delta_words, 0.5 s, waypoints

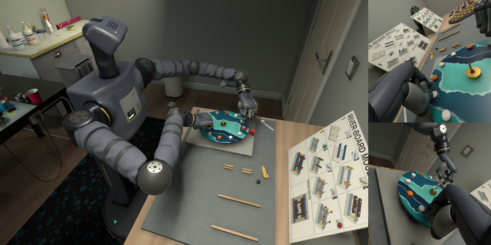R 69 670 755, 23 95 20, 86 -29 42, 0, tips 21 44 80, 17 47 124, 6 44 74, -10 40 66, -22 39 60. L 263 670 799, -2 95 -30, -19 29 94, 0, tips 21 -44 80, 17 -49 125, 6 -44 74, -10 -40 66, -22 -39 60. Base. Camera 742, -3 64 77, 100 5 0

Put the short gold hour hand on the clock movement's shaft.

R up 60 near 2t500500500i500501501m500500500r500500500l500500501 L left 1 up 53 near 1t500500500i500501500m500500500r500500500l500500500 B500500500
